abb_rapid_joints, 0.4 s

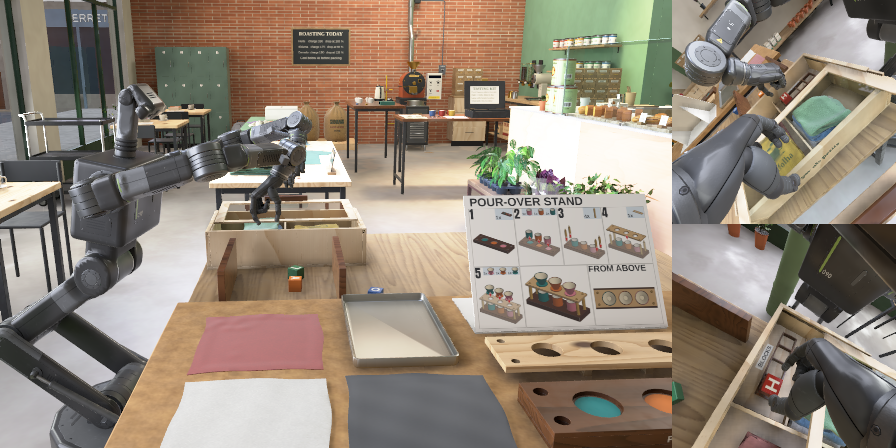R joints 118 -9 -106 49 -50 115 52, 493 19 935, 18 -18 -97, -97 -17 -15, 26, tips 16 18 124, 15 75 125, 6 44 74, -10 40 66, -22 39 60. L joints 119 55 -91 76 131 -91 -64, 517 289 1002, 0 0 -100, 1 100 0, 50, tips 15 -14 124, 23 -79 125, 6 -79 125, -10 -40 66, -21 -39 60. Torso joints 176. Base. Camera 899 -1699 1391, -11 96 -26, 99 11 0
T_ROB_R: MoveAbsJ [118.0,-8.9,-106.1,49.1,-50.2,115.1,52.5], vmax, fine, tool0;
T_ROB_R: g_MoveTo 26.1;
T_ROB_R: Set_thumb [15.6,18.4,124.3];
T_ROB_R: Set_index [15.3,75.4,125.0];
T_ROB_R: Set_middle [6.3,43.5,73.7];
T_ROB_R: Set_ring [-9.8,39.9,66.1];
T_ROB_R: Set_little [-21.6,38.8,59.8];
T_ROB_L: MoveAbsJ [119.0,54.7,-91.5,75.5,131.2,-91.1,-63.7], vmax, fine, tool0;
T_ROB_L: g_MoveTo 49.8;
T_ROB_L: Set_thumb [15.1,-14.1,124.0];
T_ROB_L: Set_index [23.3,-78.8,125.0];
T_ROB_L: Set_middle [6.0,-79.1,125.3];
T_ROB_L: Set_ring [-9.9,-40.3,65.9];
T_ROB_L: Set_little [-21.5,-39.0,59.6];
Set_torso [175.6];
Set_base [0.0,0.0,0.0];

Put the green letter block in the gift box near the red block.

T_ROB_R: MoveAbsJ [124.8,-7.3,-112.2,52.5,-43.9,114.6,45.4], vmax, fine, tool0;
T_ROB_R: g_MoveTo 26.3;
T_ROB_R: Set_thumb [15.7,18.6,124.3];
T_ROB_R: Set_middle [6.3,43.5,73.9];
T_ROB_R: Set_little [-21.4,38.8,59.9];
T_ROB_L: MoveAbsJ [118.9,53.9,-91.4,76.4,131.2,-90.1,-63.1], vmax, fine, tool0;
T_ROB_L: Set_thumb [15.2,-14.0,124.0];
T_ROB_L: Set_index [23.2,-79.0,125.0];
T_ROB_L: Set_middle [5.9,-79.2,125.3];
T_ROB_L: Set_ring [-9.9,-40.2,65.5];
T_ROB_L: Set_little [-21.2,-39.0,59.7];
